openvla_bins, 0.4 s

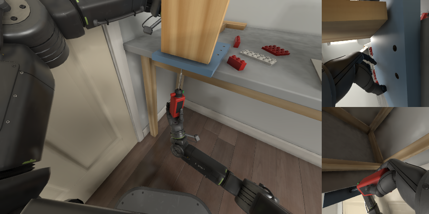R 71 -4 474, -6 -68 -73, -19 -71 68, 35, tips 17 17 104, 13 65 106, 2 63 108, -12 60 104, -24 72 92. L 126 -215 380, 69 18 70, -48 -60 64, 38, tips 12 -3 104, 18 -78 106, 4 -29 64, -8 -28 56, -17 -29 51. Base. Camera 921, 0 -68 -73

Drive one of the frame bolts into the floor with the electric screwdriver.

128 128 128 128 128 128 64 128 128 128 128 128 128 128 128 128 128 128 128 128 128 128 128 128 128 128 128 128 108 128 128 128 128 128 128 128 128 128 128 128 128 128 128 128 128 128 128
